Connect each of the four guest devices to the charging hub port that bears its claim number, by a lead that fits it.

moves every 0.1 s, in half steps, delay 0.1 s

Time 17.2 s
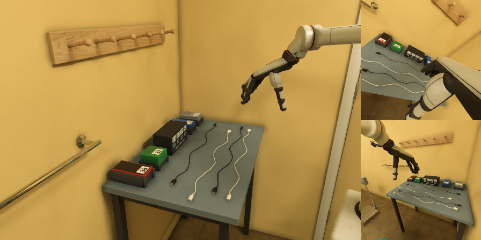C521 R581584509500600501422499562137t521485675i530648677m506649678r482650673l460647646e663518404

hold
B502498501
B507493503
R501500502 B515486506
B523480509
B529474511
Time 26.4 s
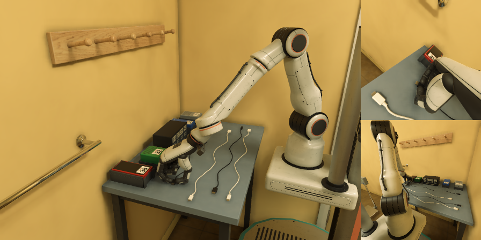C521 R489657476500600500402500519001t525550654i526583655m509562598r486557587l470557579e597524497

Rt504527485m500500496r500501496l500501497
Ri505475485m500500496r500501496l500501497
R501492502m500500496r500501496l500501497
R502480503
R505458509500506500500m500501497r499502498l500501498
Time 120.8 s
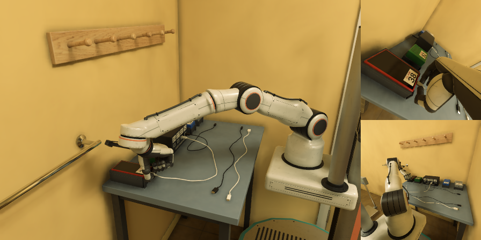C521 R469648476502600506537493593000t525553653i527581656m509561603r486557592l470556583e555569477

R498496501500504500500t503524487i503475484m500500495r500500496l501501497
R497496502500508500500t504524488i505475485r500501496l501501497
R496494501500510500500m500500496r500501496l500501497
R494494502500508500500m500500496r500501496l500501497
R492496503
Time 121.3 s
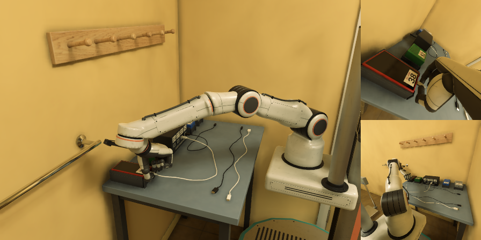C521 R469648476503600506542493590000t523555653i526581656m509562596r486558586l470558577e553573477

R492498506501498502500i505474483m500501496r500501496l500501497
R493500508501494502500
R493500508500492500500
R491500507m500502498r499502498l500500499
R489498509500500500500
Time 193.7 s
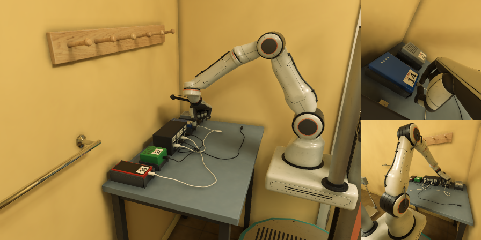C521 R519647600500600502538498593000t525553654i527582657m509564589r485561579l469559572e590529527

R498498501
Rt504518490i502483490m500500501
Rt505525486i504476485
Rt506526485
R498498501t506527484i506474484
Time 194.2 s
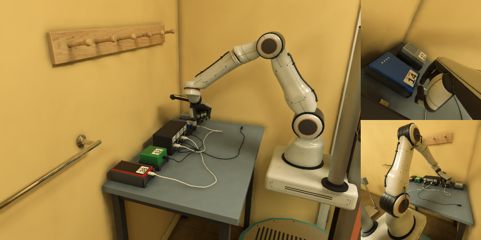C521 R519647600500600502537498593000t524553654i526582657m509564589r485561579l469559572e590529527

R497498502500502500500m500500499
R494498502
R494498502500502500500
R494498502500502500500
R494498502
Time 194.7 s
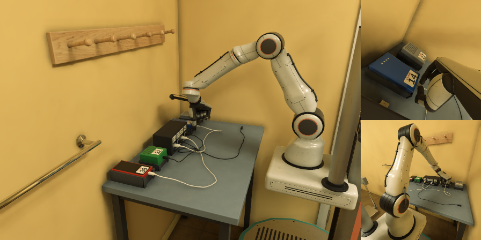C521 R518646600501600502539498592000t524553654i525582658m509564589r485561579l469559572e589529528

R492498503500502500500
R492498503
R492498503
R492498503500502500500
Ri506473482
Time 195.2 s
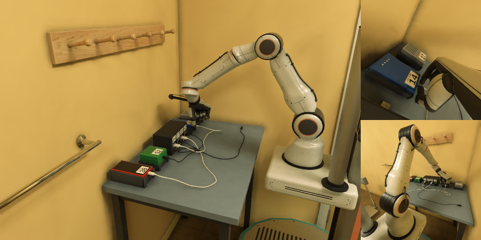C521 R518646600501600502540498591000t524554654i525582658m509564589r485561579l469559572e588530528

R492498503
R491498505
R488498504500500500500
R491500505500502500500
Rt504521489i504479487
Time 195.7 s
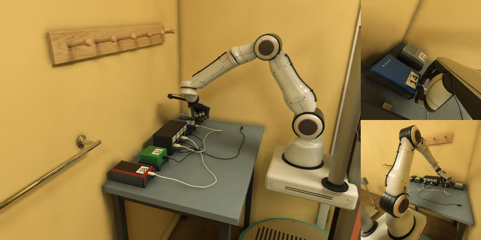C521 R517646601501600502542498591000t524553654i526582658m509564589r485561579l469559572e587531528

R498500501t501507497i501492496
R500500500t500499500i499500500
R502502499t500498500i499501500
Rt501497500i500502500
R506500498t501497500i500503500
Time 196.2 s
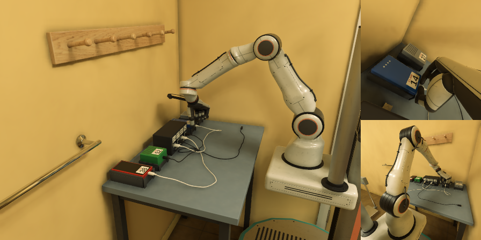C521 R516646601501600502542498591000t524553654i526582658m509564589r485561579l469559572e587531528

R506498498t501493500i499507499m500499503r500499502l500499502
R506490498t501491500i499507499m500499508r500500505
R510482497t500495500i499504499m500498512r500498505l501497507
R525474490498496501500t500498501m500498510r500497509l501499504
R540470483497492502500m500500508l501498507
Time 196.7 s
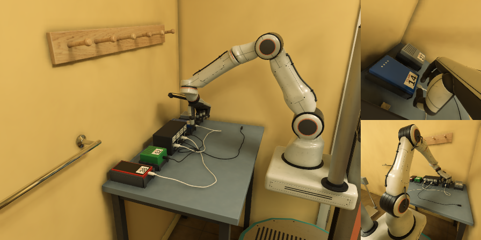C521 R518644600501600502542498591011t525544654i525590657m509562599r485560585l469557577e589530528

R554476478i500499500m500500503r500501505l501499506
R558486477498496501500m500501503r500500503
R546494481r500500503
R533496487r500499502l501500501
R516500495
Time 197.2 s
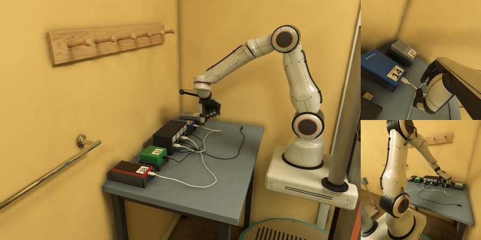C521 R531640595499600500537500593010t525544655i525589657m509562605r486558593l469556584e602523522

R504500499500500497500
Rl500500501
hold
R504498499500502500500
R515496503500510500500t500501500i500499500
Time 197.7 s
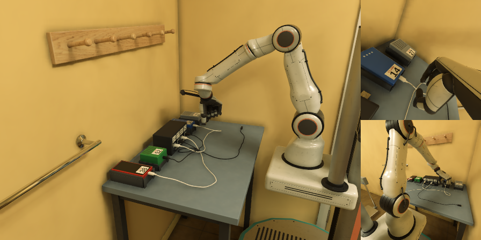C521 R532640594500600500538500593010t525544655i525589657m509562605r486558593l469556585e603522521

R529492508500520500500
R541490511500528500500
R550488512500534500500
R554490514500538500500
R554492514500538500500
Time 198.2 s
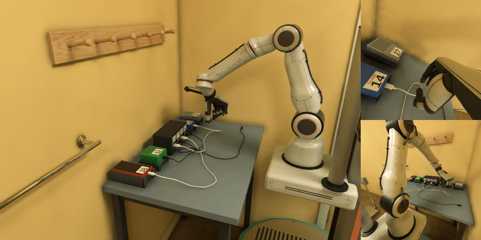C521 R542638597499600501559500581009t525545655i525589657m509562605r486558593l469556585e604522522

R554494514499538498500
R554494514499538498500
R554496514499538498500
R554498514499538498500
R554500514500538497500
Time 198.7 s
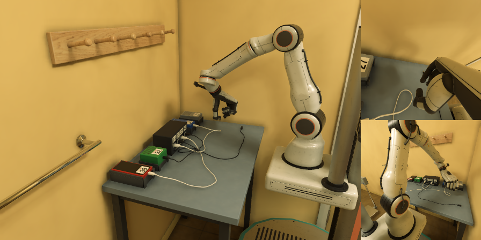C521 R556636601499600500584501555009t525545655i525589657m509562605r486558593l469556585e605522525

R554502514500538497500
R554506514500536500500
R555510515500536500500
R554514514499538498500
R551518513499538498500
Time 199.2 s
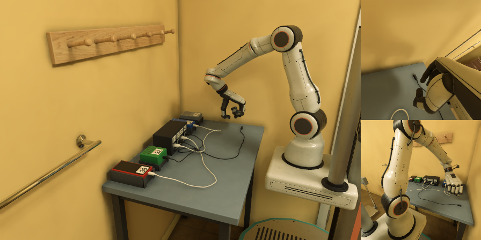C521 R571638605499600500598501522009t525545655i525589657m509562605r486558593l469556585e606523530

R554522514500538497500
R553524512500536497500
R544520511500530500500
R533516510500522500500
R518508504500512500500
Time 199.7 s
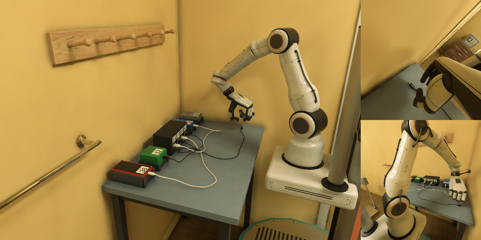C521 R584644609499600500599501489009t525545655i525589657m509562605r486558593l469556585e606526538

hold
hold
hold
R500508500
R501518502
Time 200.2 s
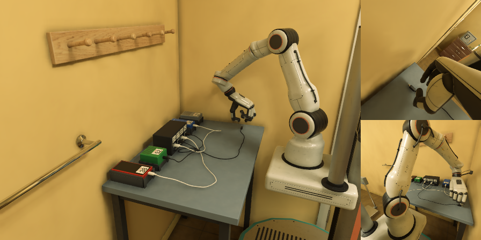C521 R585645609499600500599501486009t525545655i525589657m509562605r486558593l469556585e606526539

R501532504502502499500
R502542506
R501538504500502500500
R500528500
R500520500
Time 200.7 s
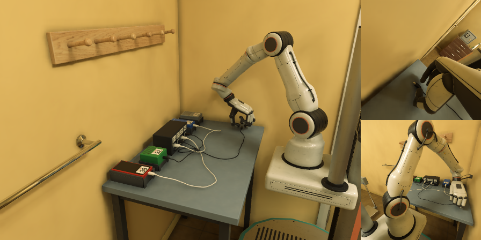C521 R585655611500600500599500484009t525545655i525589657m509562605r486558593l469556585e603529544

R502514499
R502506499
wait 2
Rt499504500i500496501
hold
Rt500504500i501496501
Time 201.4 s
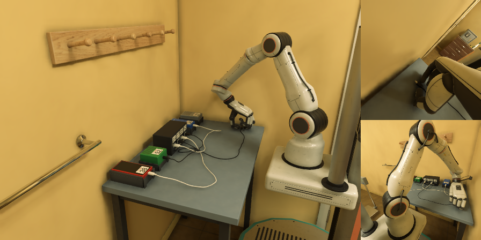C521 R585657611500600500599500484008t525545655i525588656m509562605r486558593l469556585e602530545

Rt500503500i500496501
Rt500503500i500496501
Rt500503500i500496501
Rt500504500i500496501
Rt501502498i501498499l501500499
